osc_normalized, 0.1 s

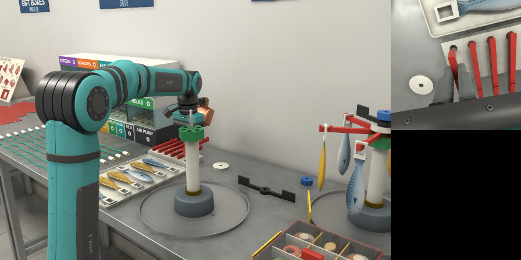R 553 417 81, 0 0 -100, -35 94 0, 9. Base. Camera 40 -677 528, 42 85 -31, 89 -45 -3

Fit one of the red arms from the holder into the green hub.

[-0.017, -0.088, 0.132, -0.003, 0.010, -0.113, 1.00, 0.000, 0.000, 0.000]
